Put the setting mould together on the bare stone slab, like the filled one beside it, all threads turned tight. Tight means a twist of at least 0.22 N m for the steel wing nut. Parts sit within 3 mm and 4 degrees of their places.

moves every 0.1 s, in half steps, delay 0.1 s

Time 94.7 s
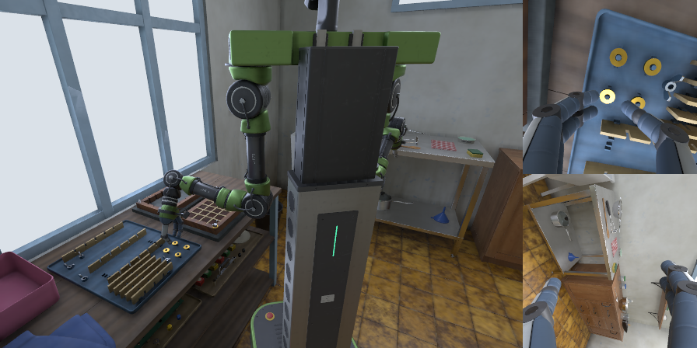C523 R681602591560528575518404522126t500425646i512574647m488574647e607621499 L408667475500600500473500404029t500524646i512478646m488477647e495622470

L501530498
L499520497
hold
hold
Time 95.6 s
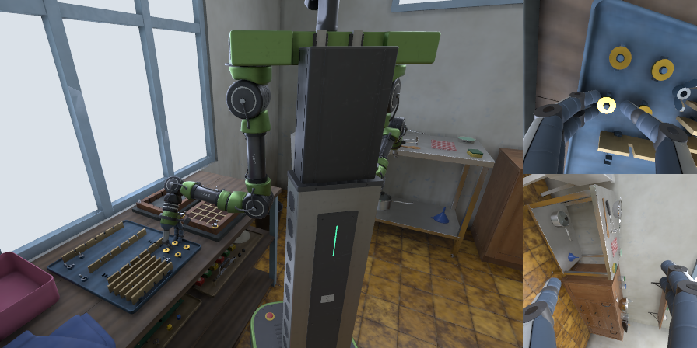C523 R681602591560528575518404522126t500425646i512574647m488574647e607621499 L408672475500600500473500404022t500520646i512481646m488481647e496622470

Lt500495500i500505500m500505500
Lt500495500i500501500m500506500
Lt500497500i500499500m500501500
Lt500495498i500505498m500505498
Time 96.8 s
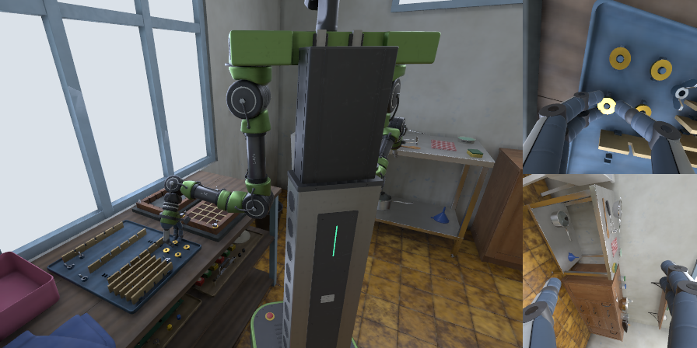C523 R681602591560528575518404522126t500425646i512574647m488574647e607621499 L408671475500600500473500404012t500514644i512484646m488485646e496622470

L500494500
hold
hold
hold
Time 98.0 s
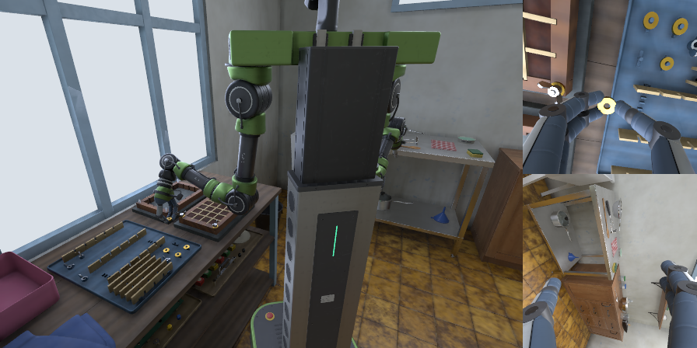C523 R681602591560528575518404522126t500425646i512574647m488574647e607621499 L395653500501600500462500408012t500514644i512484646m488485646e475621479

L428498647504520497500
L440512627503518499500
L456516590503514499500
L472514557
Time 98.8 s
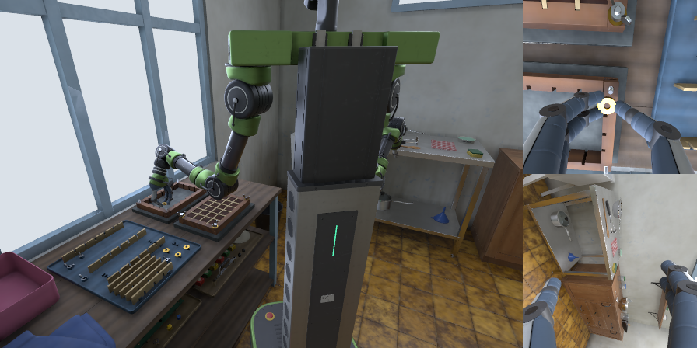C523 R681602591560528575517404522126t500425646i512574647m488574647e607621499 L382655526503600501450502413012t500514644i512484646m488485646e459614492

hold
hold
L506504492502500501500
L512508486
L512512484503500499500
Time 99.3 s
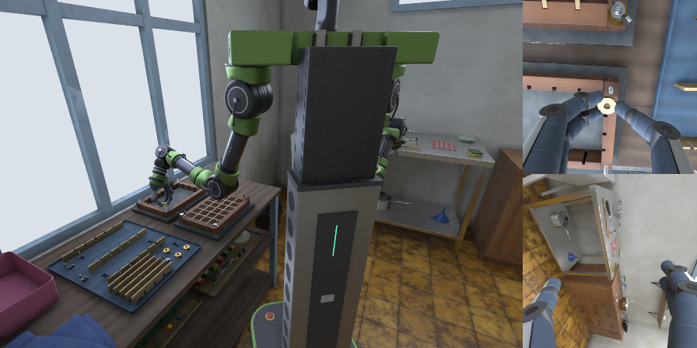C523 R681602591560528575517404522126t500425646i512574647m488574647e607621499 L383655526503600502450503413012t500514644i512484646m488485646e460615491

L512512486
L507512490
L504510495
L503510499
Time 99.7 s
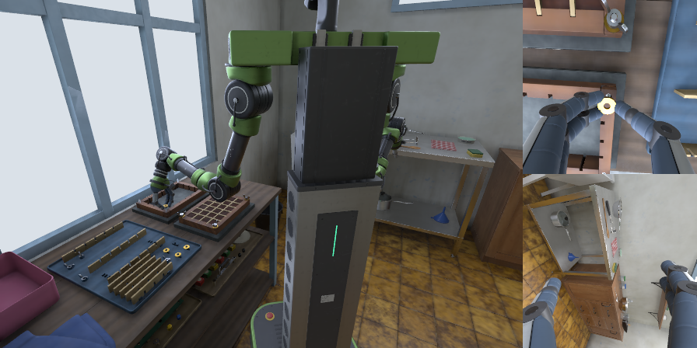C523 R681602591560528575518404522126t500425646i512574647m488574647e607621499 L384657524503600503450504413012t500514644i512484646m488485646e462616490

L501508498
L501508498
hold
hold
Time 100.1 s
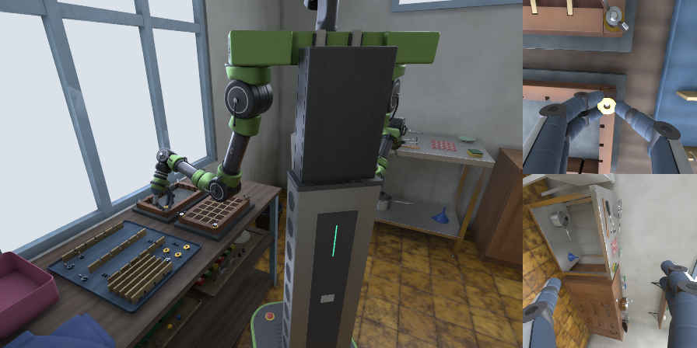C523 R681602591560528575517404522126t500425646i512574647m488574647e607621499 L385659524503600503450504413012t500514644i512484646m488485646e462616490

L501500498
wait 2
L501504498
L501510498t500491497i500510497m500509497
Lt500497499i500503499m500503499
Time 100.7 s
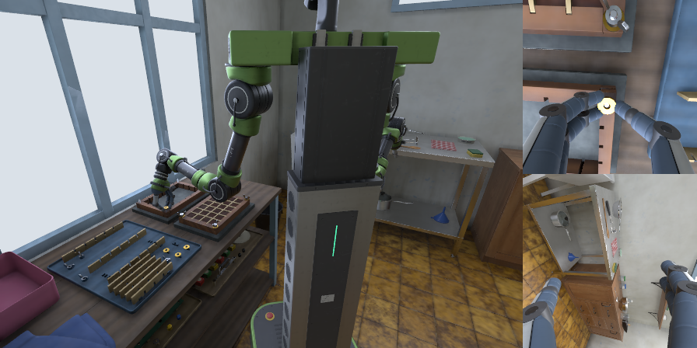C523 R681602591560528575517404522126t500425646i512574647m488574647e607621499 L385660524503600503450504413012t500514644i512484646m488485646e462616490

Lt500501500i500499500m500499500
Lt500502500i500498500m500498500
L501500498t500503500i500497500m500497500
Lt500504500i500496500m500496500
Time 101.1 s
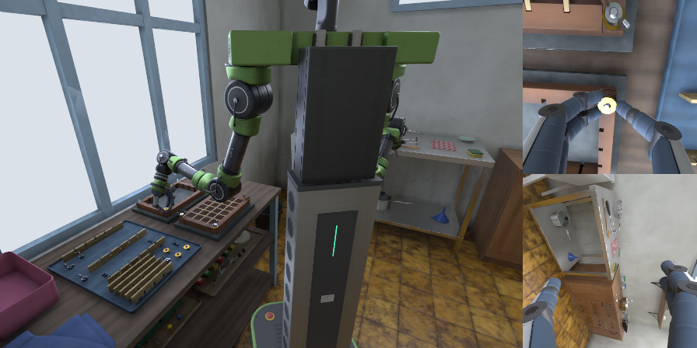C523 R681602591560528575517404522126t500425646i512574647m488574647e607621499 L385661524503600503450504413017t500516645i512482647m488483647e462616490

Lt500507500i500494500m500493500
Lm500495500
Li500498500m500497500
hold
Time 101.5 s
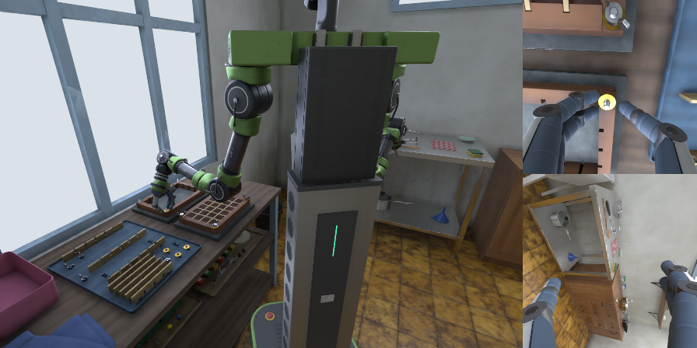C523 R681602591560528575517404522126t500425646i512574647m488574647e607621499 L385661524503600503450504413029t500523645i512477647m488477647e462616490

hold
hold
L501488498
L501476498i500501500m500501500
L504458493
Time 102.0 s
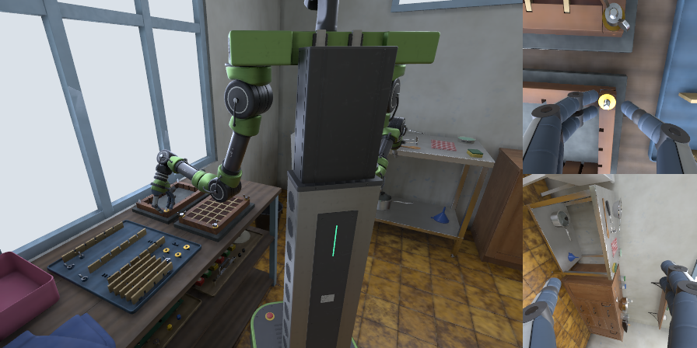C523 R681602591560528575517404522126t500425646i512574647m488574647e607621499 L385659524503600503450504413029t500523645i512477647m488477647e462616490

L507450481
L513458455499502502500
L523476427499504502500
L531492391499506502500
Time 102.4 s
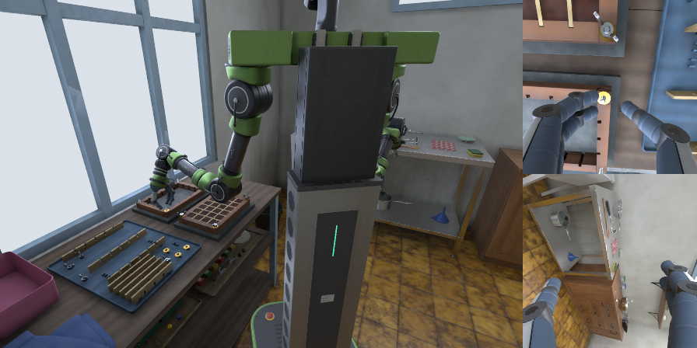C523 R681602591560528575517404522126t500425646i512574647m488574647e607621499 L386653518502600503449503414029t500523645i512478647m488478647e465617487

L539506366497506501500
L545520346496508503500
L548536339496508503500
L550546340496508503500
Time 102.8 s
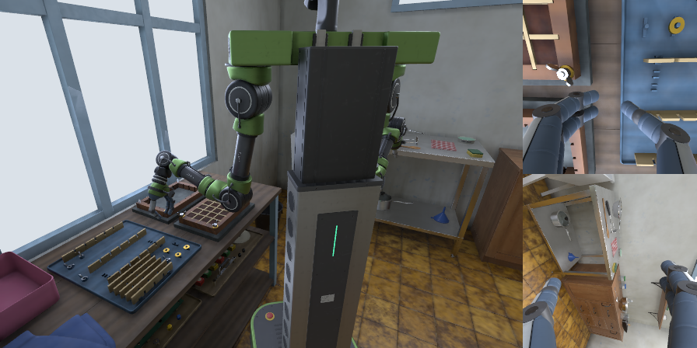C523 R681602591560528575518404522126t500425646i512574647m488574647e607621499 L393655494501600502446502416029t500523645i512478647m488478647e479621476

L547548345496508503500
L544538361
L536526382498506504500
L525514417
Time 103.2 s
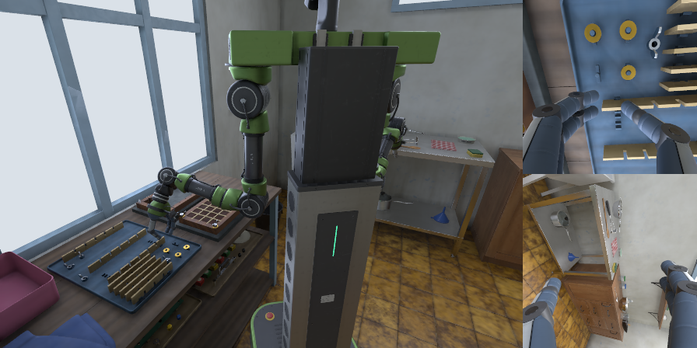C523 R681602591560528575518404522126t500425646i512574647m488574647e607621499 L401662471500600501443501418029t500523645i512478647m488478647e494622471

L516506445
L507502472
hold
hold
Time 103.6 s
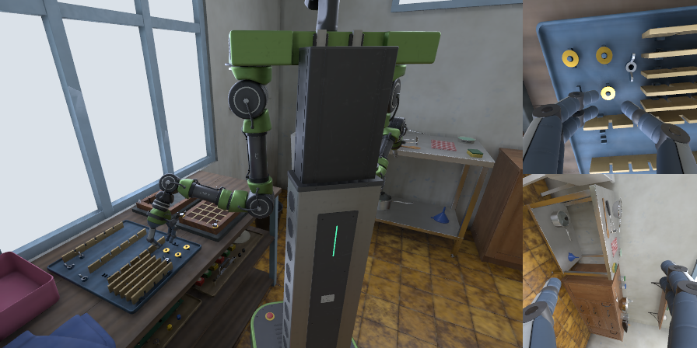C523 R681602591560528575518404522126t500425646i512574647m488574647e607621499 L403663464499600500442500419029t500523645i512478647m488478647e498621471

hold
hold
L501506498498500499500
L501514498
L501526498
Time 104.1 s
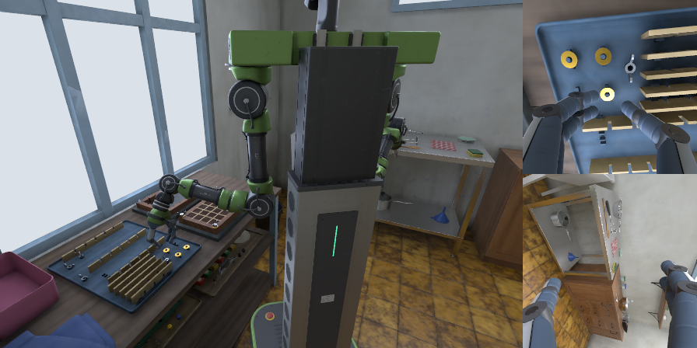C523 R681602591560528575518404522126t500425646i512574647m488574647e607621499 L403664464500600499442499419029t500523645i512478647m488478647e498621471

L501534498
L501538498
L501538498501500498500
L498530499
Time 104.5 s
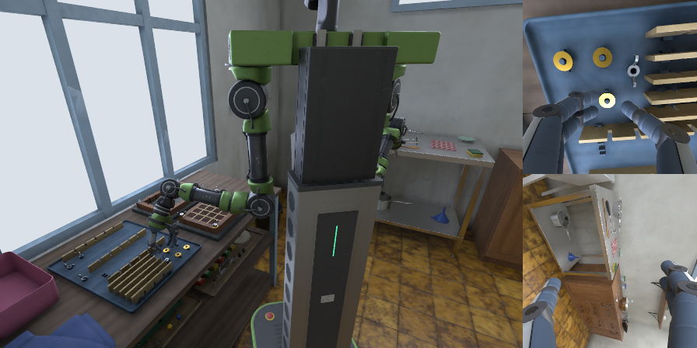C523 R681602591560528575518404522126t500425646i512574647m488574647e607621499 L403670464500600499442499419029t500523645i512478647m488478647e499621470

L498520499
L498510499
hold
hold
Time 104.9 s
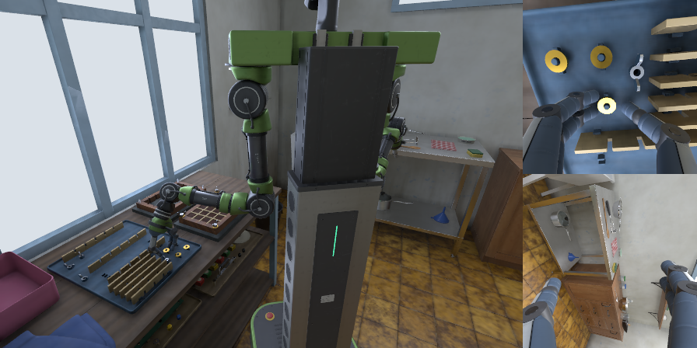C523 R681602591560528575518404522126t500425646i512574647m488574647e607621499 L403672464500600500442500419029t500523645i512478647m488478647e498621471

L501500498t500497500i500504500m500504500
Lt500496500i500505500m500505500
Li500505500m500505500
Lt500496500i500505500m500505500
Lt500496500i500505500m500505500
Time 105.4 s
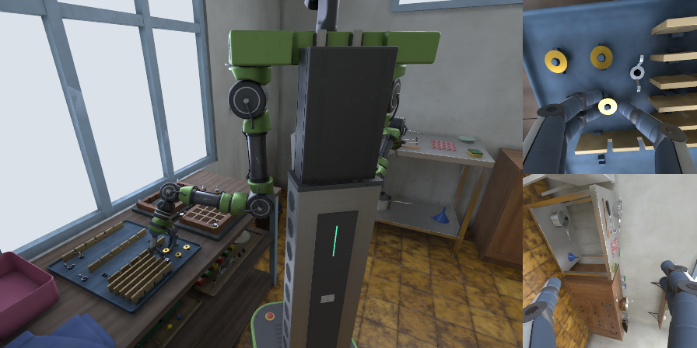C523 R681602591560528575518404522126t500425646i512574647m488574647e607621499 L403672464500600500442500419020t500520645i512482647m488482647e498621471

Li500502500m500505500
Lt500496501i500500499m500500499
Lt500498500i500504499m500503499
Lt500493497i500508497m500507497
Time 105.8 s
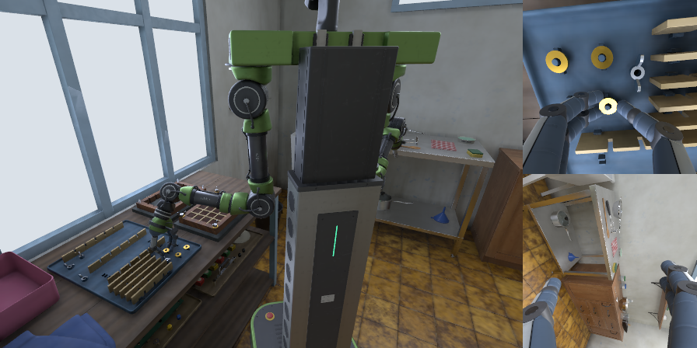C523 R681602591560528575518404522126t500425646i512574647m488574647e607621499 L403672464500600500442500419016t500517646i512483647m488483647e498621471

Lt500488494i500513496m500512496
Lt500487494m500513496
L499494497i500513496m500513496
L499490497
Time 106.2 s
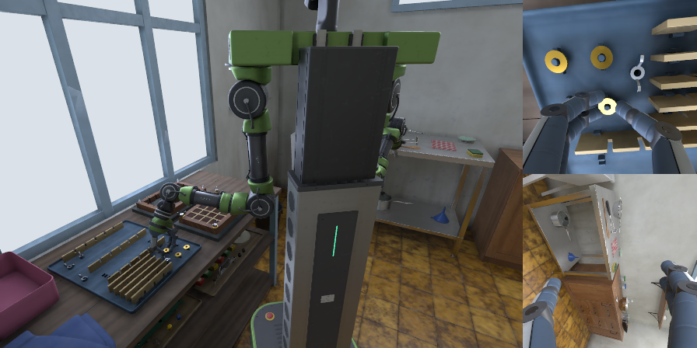C523 R681602591560528575518404522126t500425646i512574647m488574647e607621499 L403672464500600500442500419012t500515644i512485646m488485647e498621471

L499486497
L501486498
hold
hold
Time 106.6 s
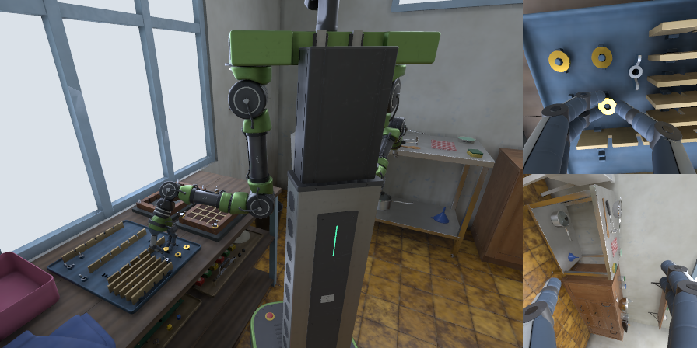C523 R681602591560528575518404522126t500425646i512574647m488574647e607621499 L403670464500600500442500419012t500515644i512486647m488485647e498621471

hold
hold
L494486508500502500500
L486470520
L466442546500508500500
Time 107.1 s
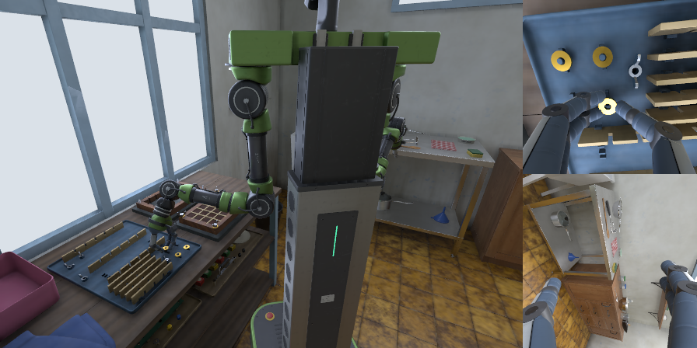C523 R681602591560528575518404522126t500425646i512574647m488574647e607621499 L402668465500600500441500419012t500515644i512486647m488485647e497622471

L447424572500512500500
L424424605503518499500
L408440629503520499500
L400464645504522497500
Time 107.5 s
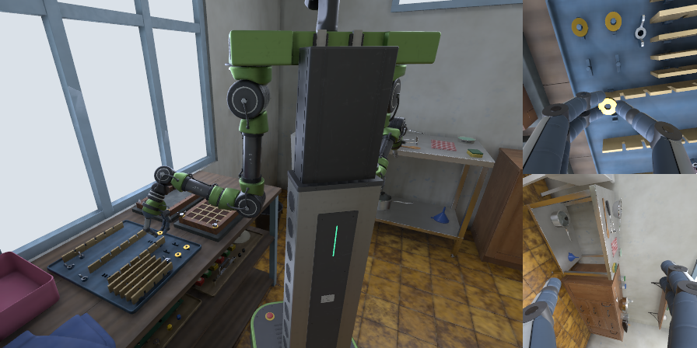C523 R681602591560528575518404522126t500425646i512574647m488574647e607621499 L391657480500600500434500424012t500515644i512486647m488485647e483622473

L395482651501522498500
L393494655503524499500
L393498655503524499500
L395498655503524499500
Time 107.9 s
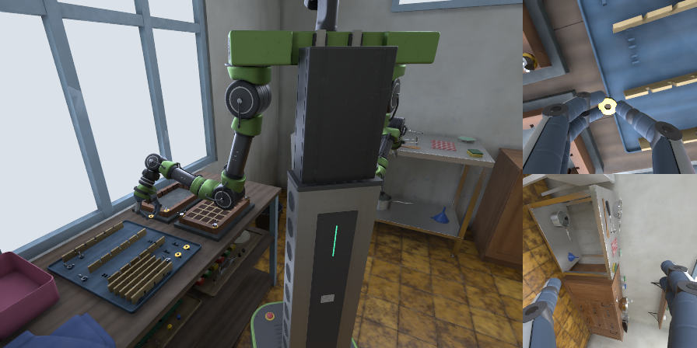C523 R681602591560528575517404522126t500425646i512574647m488574647e607621499 L373655506502600500425501434012t500515644i512486647m488485647e462617483

L395498654503524499500
L395498654503524499500
L398498648503524499500
L408498633504520500500
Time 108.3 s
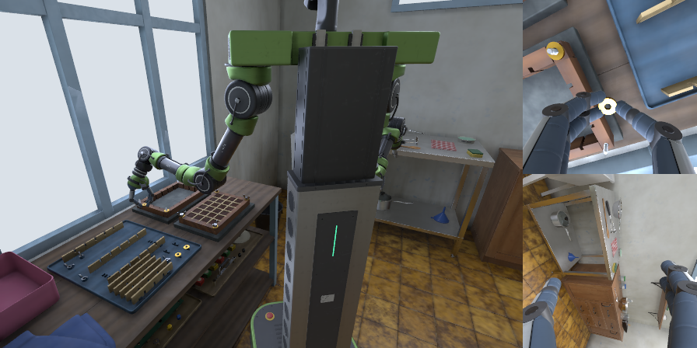C523 R680602591560528575517404522126t500425646i512574647m488574647e607621499 L355655531503600500417503445012t500515644i512486647m488485647e443605498

L420498612504518500500
L443498579504512502500
L465498549502508501500
L484498523
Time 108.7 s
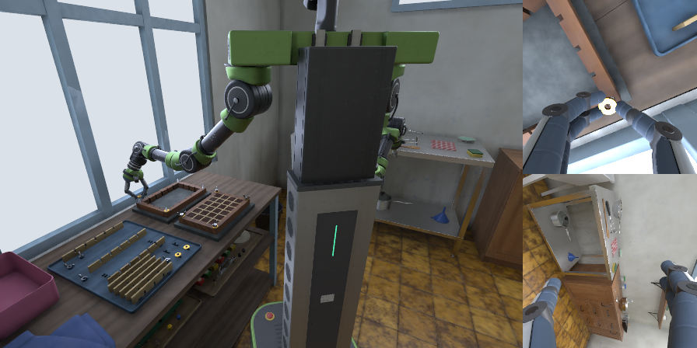C523 R680602591560528575517404522126t500425646i512574647m488574647e607621499 L344655547504600501412504452012t500515644i512486647m488485647e430590509

hold
hold
L501498498
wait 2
L502502492504500500500
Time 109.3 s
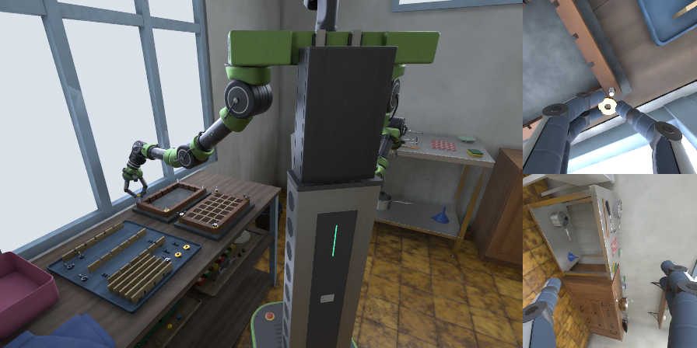C523 R680602591560528575517404522126t500425646i512574647m488574647e607621499 L343655549504600501412504452012t500515644i512486647m488485647e429589510

L503506484
L503510481505500498500
L503512484
L503510490
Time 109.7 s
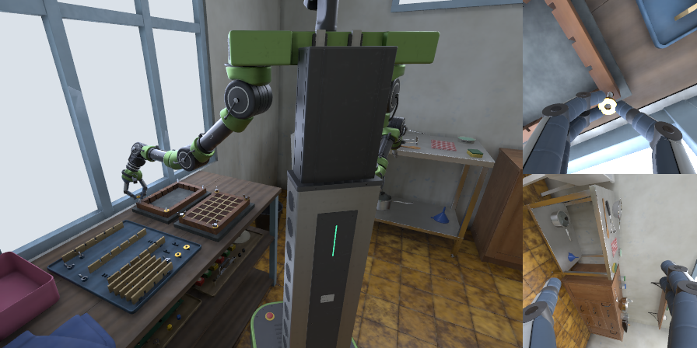C523 R680602591560528575517404522126t500425646i512574647m488574647e607621499 L343657546504600504412506453012t500515644i512486647m488485647e430591508

L503510495
L502508496
L501506498t500489496m500513494
L501504498
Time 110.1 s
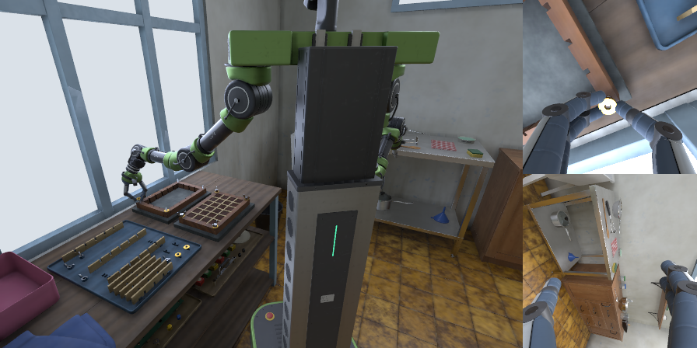C523 R680602591560528575517404522126t500425646i512574647m488574647e607621499 L343659546505600504412506453012t500515644i512486647m488486647e430591508

L501504498
hold
hold
hold
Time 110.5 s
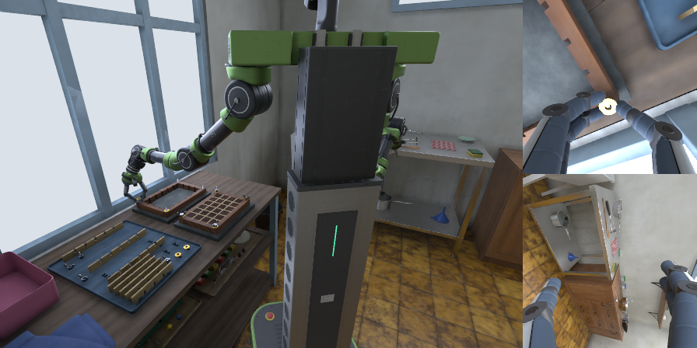C523 R681602591560528575518404522126t500425646i512574647m488574647e607621499 L343659546505600504412506453012t500515645i512486647m488486646e429590508

L501498498
L501494498
L501492498
L501488498
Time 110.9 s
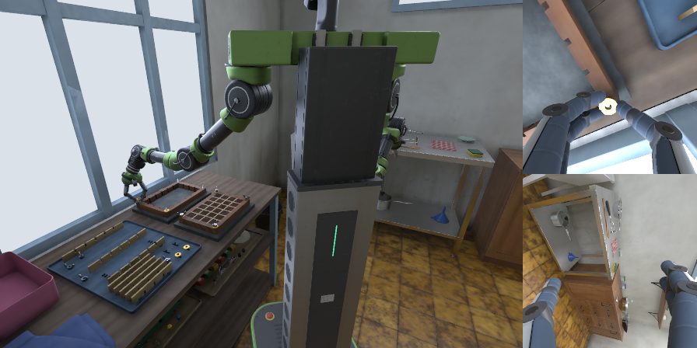C523 R680602591560528575517404522126t500425646i512574647m488574647e607621499 L343659546505600504412506453012t500515645i512486647m488486646e429591508

L501484503
L501482507t500488495m500511496
L500480513
L498480513
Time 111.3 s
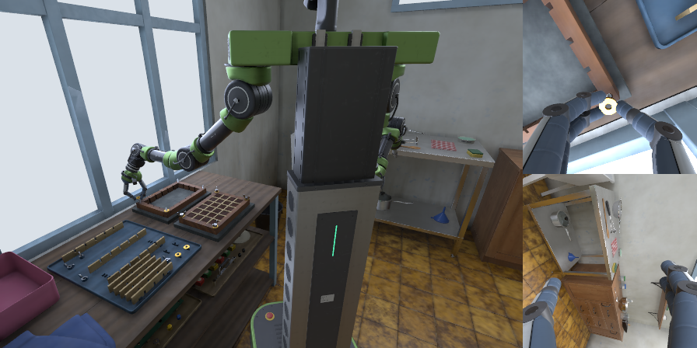C523 R680602591560528575517404522126t500425646i512574647m488574647e607621499 L343657547505600504412506453012t500515645i512486647m488486646e429590508

L499486511
L500492504500502500500
hold
hold
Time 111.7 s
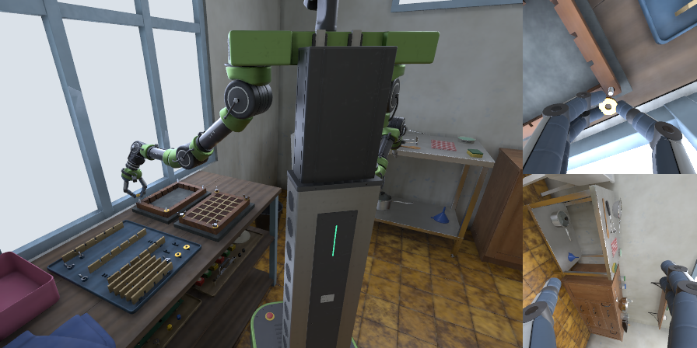C523 R680602591560528575517404522126t500425646i512574647m488574647e607621499 L343655548505600504412506453012t500515645i512486647m488486646e429589509

hold
hold
hold
L505496498
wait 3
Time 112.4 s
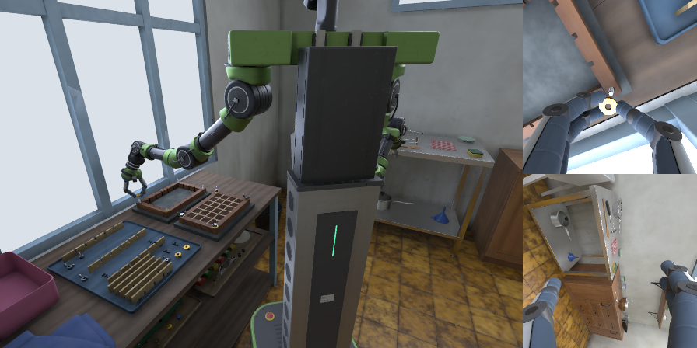C523 R680602591560528575517404522126t500425646i512574647m488574647e607621499 L343655548505600504412506453012t500515645i512486647m488486646e429589509

hold
L504502493497500501500
L506506487495500502500
L508510484
L507512486
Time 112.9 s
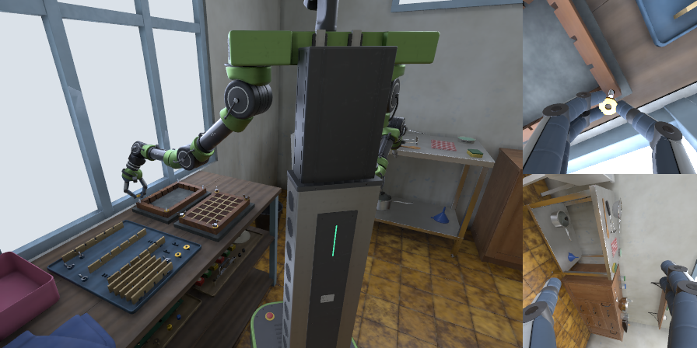C523 R680602591560528575517404522126t500425646i512574647m488574647e607621499 L343656547504600502412504453012t500515645i512486647m488486646e430590509

L504512491
L503510495
L502508496
L501506498
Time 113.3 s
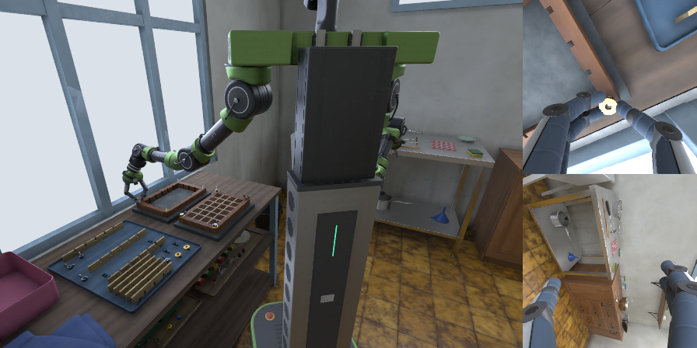C523 R680602591560528575517404522126t500425646i512574647m488574647e607621499 L344658546504600501412504453012t500515645i512486647m488486646e430591508

L501504498
L501504498
hold
hold
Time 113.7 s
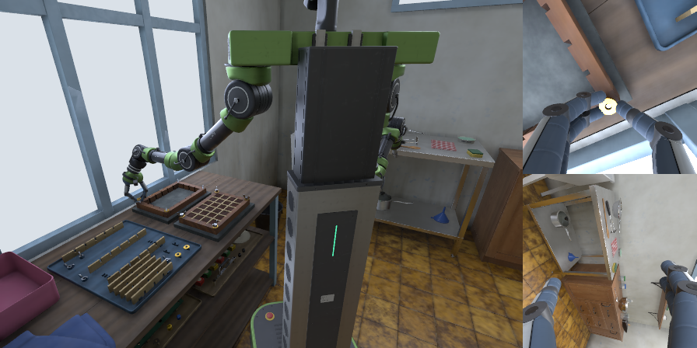C523 R680602591560528575517404522126t500425646i512574647m488574647e607621499 L344659546504600501412504453012t500515645i512486647m488486646e430591508

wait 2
L503502499
L503506499t500491497i500508497m500508497
L503506499t500497499i500503499m500503499
Lt500501500i500499500m500499500
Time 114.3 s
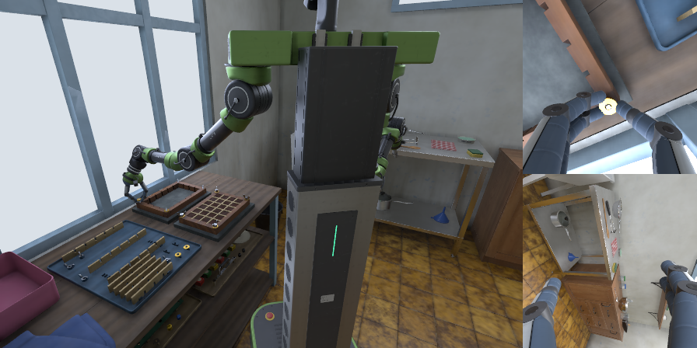C523 R680602591560528575517404522126t500425646i512574647m488574647e607621499 L344660546504600501412504453012t500516645i512486647m488486646e430590508

Lt500502500i500498500m500498500
Lt500503500i500497500m500497500
Lt500504500i500496500m500496500
Lt500507500i500491500m500493500
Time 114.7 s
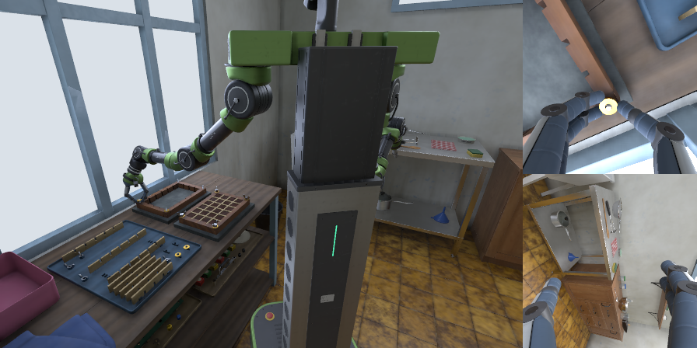C523 R680602591560528575517404522126t500425646i512574647m488574647e607621499 L344661546504600501412504453018t500519645i512484647m488483647e430590508

Lt500504500i500493500
Li500496500m500496500
Lt500501500
hold
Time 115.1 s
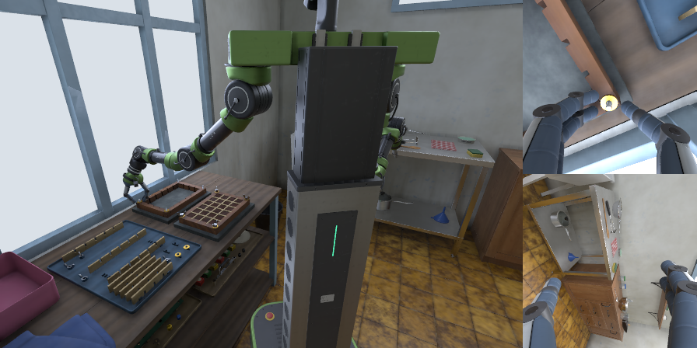C523 R680602591560528575517404522126t500425646i512574647m488574647e607621499 L344661546504600501412504453030t500524645i512477647m488477647e430590508

hold
L509490491500498500500
L518480482500494500500i500501500m500501500
L536470462499486502500t500499500
L559466440499478502500
L584474414499470502500
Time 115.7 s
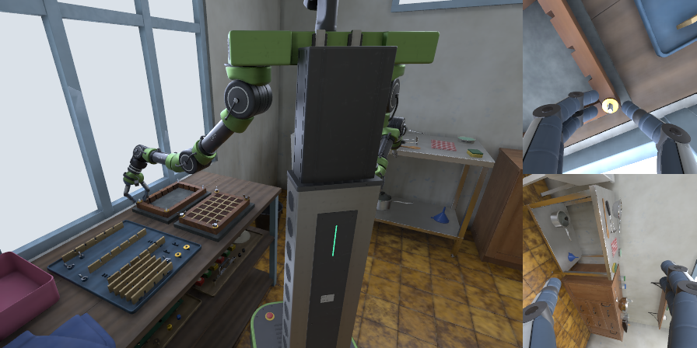C523 R680602591560528575517404522126t500425646i512574647m488574647e607621499 L347658543503600501414503449029t500524645i512478647m488478647e435597504

L606484394500464500500
L619494380498458499500
L626498375498456499500
L629500374497454501500
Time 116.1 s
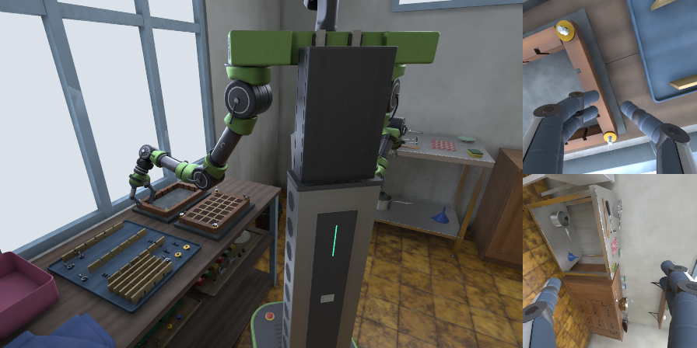C523 R681602591560528575517404522126t500425646i512574647m488574647e607621499 L364655526502600502426503433028t500523645i512478647m488478647e452612492

L628500371497454501500
L629500369498454499500
L629500369498454499500
L629500369498452499500
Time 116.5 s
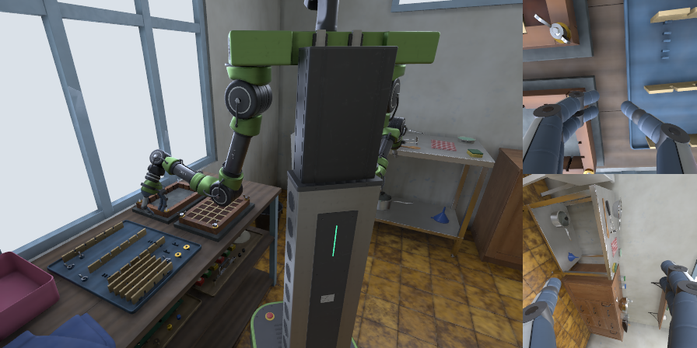C523 R681602591560528575517404522126t500425646i512574647m488574647e607621499 L385655505501600502446502416028t500523645i512478647m488478647e472620480

L628502371497452501500
L625512372497454501500
L623522378498456499500
L609532391498462499500
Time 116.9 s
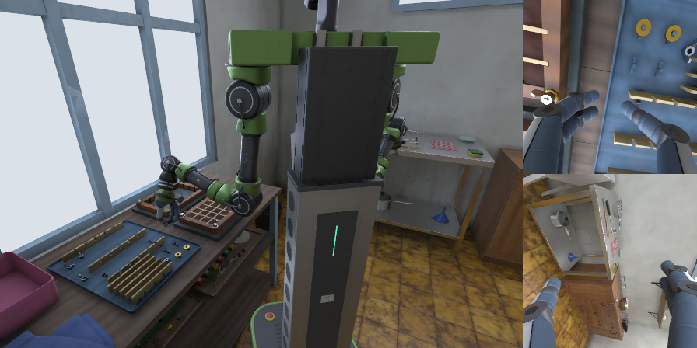C523 R681602591560528575518404522126t500425646i512574647m488574647e607621499 L406656484499600501470501405028t500523645i512478647m488478647e492622470

L592538409496468498500
L563534435496476498500
L540526459498484499500
L520514478
